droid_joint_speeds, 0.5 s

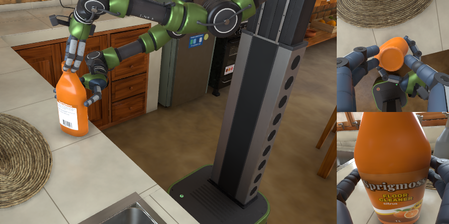R joints 15 16 57 90 -78 -14, 697 -187 1028, 91 40 -8, 40 -92 0, 100, tips 0 -58 145, 12 59 146, -12 59 146. L joints -29 49 55 37 -79 94, 700 -188 1150, 32 -11 -94, -32 -95 0, 39, tips 0 27 145, 12 -29 146, -12 -29 146. Torso joints 794. Camera 1072 636 1556, -59 -60 -54, -75 66 9

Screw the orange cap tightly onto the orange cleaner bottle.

[0.17, -0.28, 0.41, -0.06, -0.17, 0.12, 0.00, 0.000, -0.024, 0.000, 0.000, 0.022, 0.000, 0.000, 0.025, 0.001, -0.02, -0.11, 0.50, -0.03, -0.30, 0.24, 0.39, 0.000, 0.033, 0.000, 0.000, -0.029, 0.000, 0.000, -0.025, 0.000, 0.000]
